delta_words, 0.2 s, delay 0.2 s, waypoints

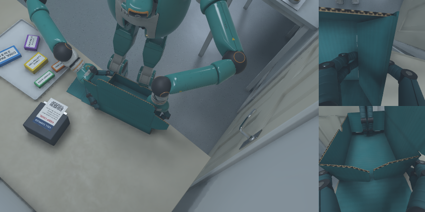R -36 1079 561, 76 50 -41, -47 -2 -88, 126, tips 0 -86 138, 12 84 140, -12 81 142. L 167 1084 470, 7 100 -3, 91 -8 -41, 44, tips 0 23 146, 12 -38 146, -12 -38 147. Base. Camera 1963, 15 89 42, 99 -17 0

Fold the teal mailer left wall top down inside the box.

R down 4 away 1 ccw 1 close 1t500516507i500492504m500476507 L left 1 down 1 tipaway 0 close 42t500476489i500519497m500520496 B500500500
